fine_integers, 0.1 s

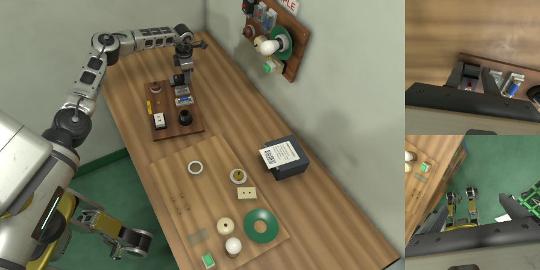R 352 -196 331, 0 0 -100, 0 -100 0, 110. L 223 723 50, 0 0 -100, 43 -90 0, 40. Base. Camera 499 -152 933, -13 55 -82, 98 22 -1
35233,-19627,33120,-31416,-1,1,11000,22332,72251,4951,-30603,-7001,-27,4021,0,0,0

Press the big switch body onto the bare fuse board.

35227,-19646,33096,-31413,0,5,11000,22355,72156,6151,-30629,-6972,-4,4021,-27,-3,2
